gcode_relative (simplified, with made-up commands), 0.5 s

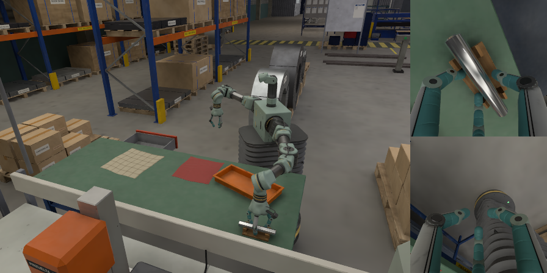R 353 -265 941, 0 0 -100, -99 11 0, 38, tips 0 -27 146, 23 13 147, -23 13 147. L 336 791 877, 5 9 -99, 50 86 10, 55, tips 0 36 147, 31 -18 146, -30 -17 146. Base. Camera 658 1736 1814, -9 -90 -43, -99 12 -3

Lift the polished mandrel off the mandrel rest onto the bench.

T1 G91 G1 X0.0 Y0.0 Z0.0 A0.0 B0.0 C0.0 S37.5
T2 G91 G1 X0.2 Y0.3 Z-0.1 A0.0 B0.0 C0.0 S36.7
T2 M100 (thumb) 0.0 -8.8 -0.5
T2 M100 (index) -8.3 5.2 -0.6
T2 M100 (middle) 8.9 5.0 -0.6
